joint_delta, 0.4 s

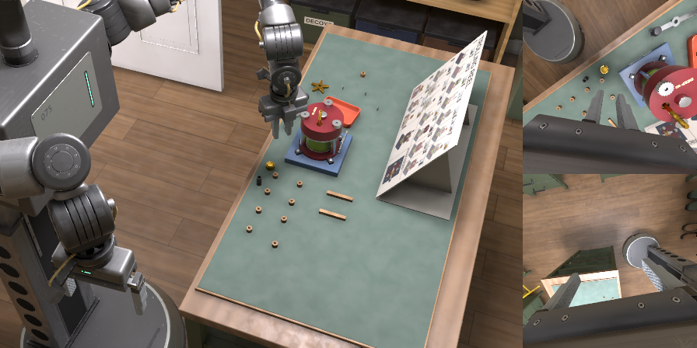R joints 158 37 -141 107 -78 46 -135, 440 -371 458, 0 0 -100, -99 -10 0, 110. L joints 109 47 -122 113 -69 5 -73, 477 353 161, 0 1 -100, 71 70 1, 24. Torso joints 846. Base. Camera 868 -813 1418, -23 61 -76, 93 37 2

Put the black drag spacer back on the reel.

R500500501501500500501500 L381432505539558386603500 B500500500
